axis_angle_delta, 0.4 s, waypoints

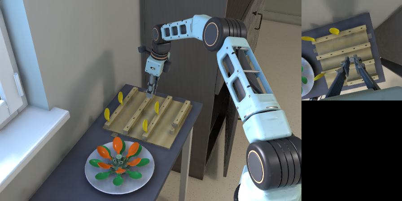R 532 -469 99, 17 -1 -98, 0 -100 0, 18. Base. Camera 81 586 968, 31 -72 -62, -92 -39 0

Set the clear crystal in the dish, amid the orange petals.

position: -0.5 6.5 6.4; rotation: 0.21 0.98 -0.03 2.0; gripper: 1.6
